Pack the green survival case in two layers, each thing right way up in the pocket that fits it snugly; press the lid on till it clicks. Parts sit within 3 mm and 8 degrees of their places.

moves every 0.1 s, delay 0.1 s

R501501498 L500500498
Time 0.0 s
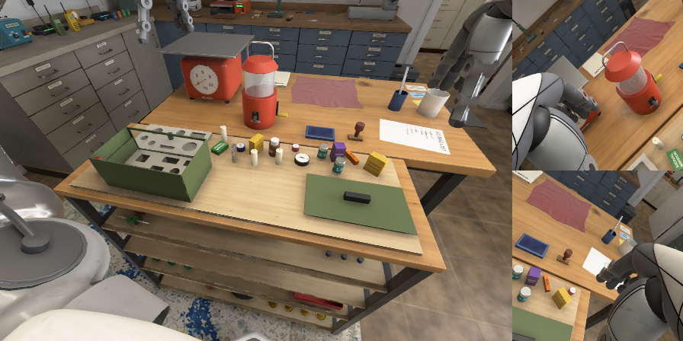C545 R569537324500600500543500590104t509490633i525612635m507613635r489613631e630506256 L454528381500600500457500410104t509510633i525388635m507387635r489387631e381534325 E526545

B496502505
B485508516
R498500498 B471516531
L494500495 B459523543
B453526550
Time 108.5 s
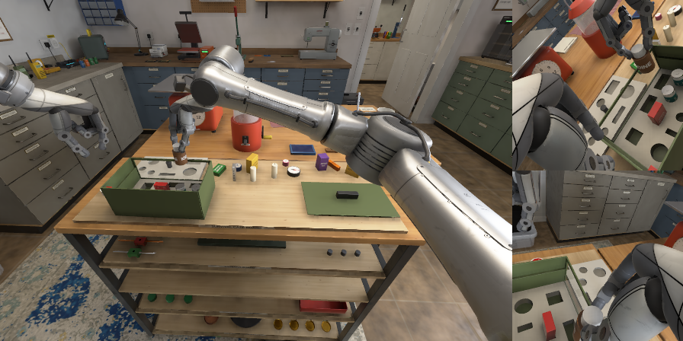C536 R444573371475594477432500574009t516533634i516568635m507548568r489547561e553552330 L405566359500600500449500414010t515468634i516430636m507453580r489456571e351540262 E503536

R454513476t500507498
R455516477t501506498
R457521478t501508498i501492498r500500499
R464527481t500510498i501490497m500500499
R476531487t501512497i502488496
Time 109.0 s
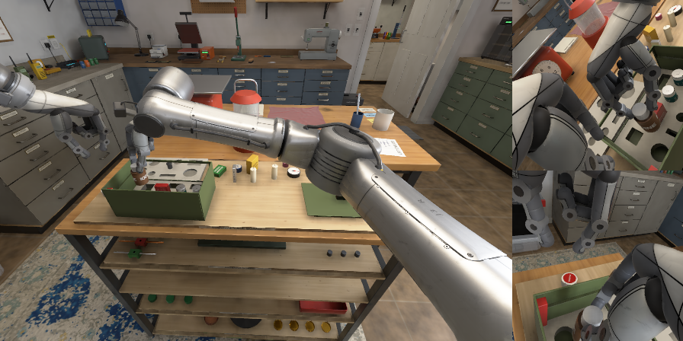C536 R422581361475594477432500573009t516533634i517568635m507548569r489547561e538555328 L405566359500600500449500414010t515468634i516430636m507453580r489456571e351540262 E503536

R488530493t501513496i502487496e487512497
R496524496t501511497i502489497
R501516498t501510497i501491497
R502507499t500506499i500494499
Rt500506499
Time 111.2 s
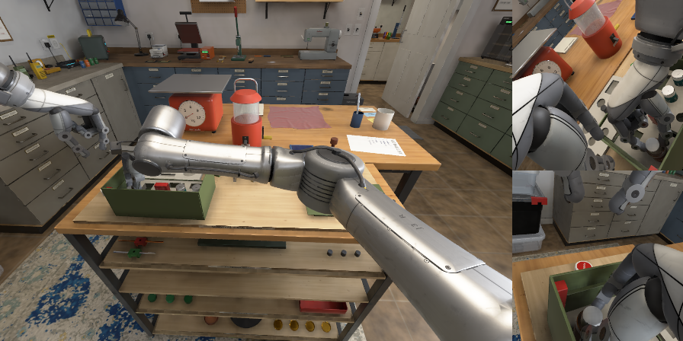C536 R417596359473594478432497574009t516532634i516568636m507548568r489547561e534564327 L405565359500600500449500414010t515468634i516430636m507453580r489456571e351540262 E503536

R501506499t500506499i501494499
R501504499t500502500i500498500
Rt500499500i500501500
hold
Rt500499500
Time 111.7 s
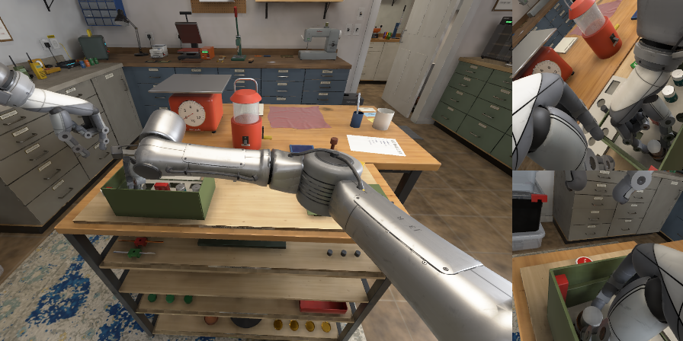C536 R417598359474594478432498574012t515531634i516569636m507548569r489547561e534566326 L405565359500600500449500414010t515468634i516430636m507453580r489456571e351540262 E503536

Ri500501500
Rt500497500i500503500
Rt499496500i499504500
Ri500504500m500500501r500499501
Rt500499500m500501504r500498505
Rm500498507r500497507
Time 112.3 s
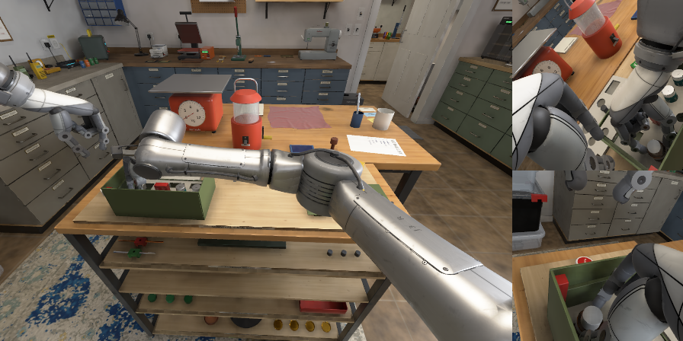C536 R417598359474594478432498574018t515527634i516574636m507548569r489546562e534566326 L405565359500600500449500414010t515468634i516430636m507453580r489456571e351540262 E503536

Rm499498508r500498507
R501499499m499499506r500499505
R502490499m500500503
R504480499t500499500m500500502
R516472502501500498500t500496500i500503500m500500502r500500501
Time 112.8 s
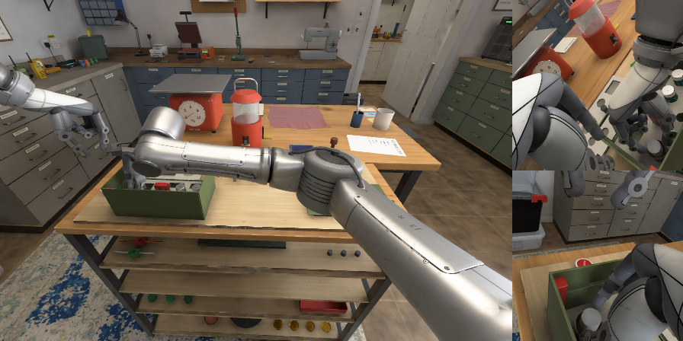C536 R417596359474594478432498574017t515527634i517575636m507547578r489543570e534565326 L405565359500600500449500414010t515468634i516430636m507453580r489456571e351540262 E503536

R530469505502499496500t499493500i500507500
R542473508503499495500t499490500i500510500e528473508
R549478509503498494500e534477507
R553484510502498493500e536483505
R553488511502498493500e535485503
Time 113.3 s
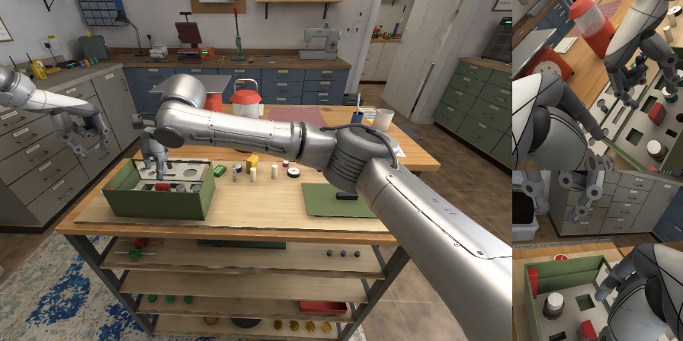C536 R439582364482597483431500572033t513517634i517585636m507547580r489543571e550554330 L405566359500600500449500414010t515468634i516430636m507453580r489456571e351540262 E503536

R553490511502499493500t500499500
R554492511502499493500
R554493510502498493500
R555495510502498493500
R555496511502498493500
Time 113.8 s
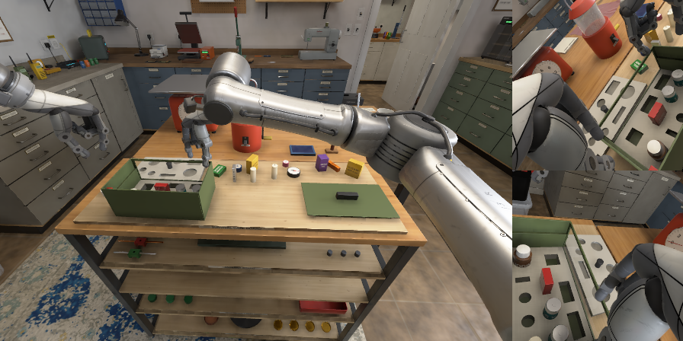C536 R467578370494599487430505571034t513516634i517585636m507547580r489543571e570549330 L405566359500600500449500414010t515468634i516430636m507453580r489456571e351540262 E503536

R554497511502498493500
R554497511503498493500e534489492
R554499510503498493500e533489491
R554499510503498494500
R554500511502498494500
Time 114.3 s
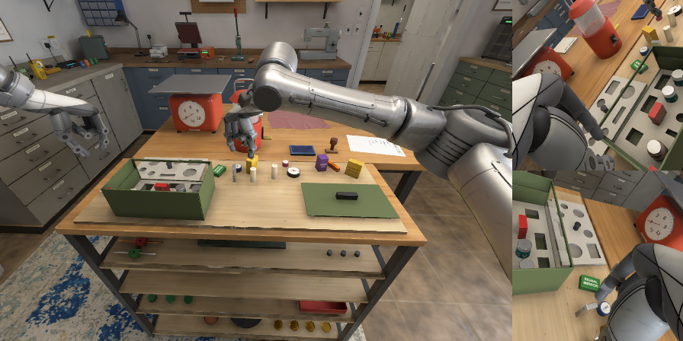C536 R492576376505600492428509569034t513516634i517585636m507547580r489543571e585546327 L404566359500600500449500414010t515468634i516430636m507453580r489456571e351540262 E503536

R554501511502498493500
R554502511503498493500
R554503510503498494500
R554504510503498494500
R554505511503498493500e523495487
